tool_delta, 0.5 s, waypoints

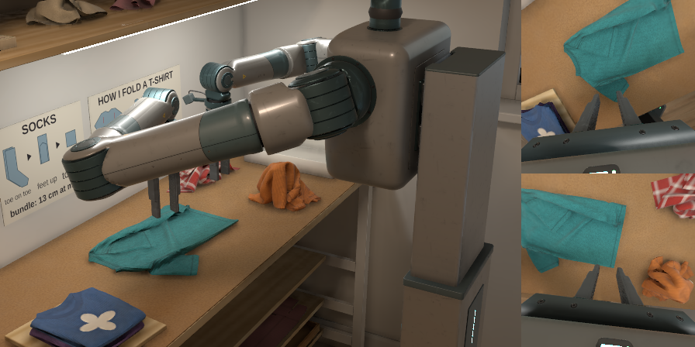R -112 738 1840, 0 100 0, 51 0 86, 40. L -229 737 1607, -1 100 0, 76 0 64, 40. Base. Camera 892, 0 37 93, 100 1 0

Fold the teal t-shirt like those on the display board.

R479501579500500503500 L463510579499499575500 B500500500
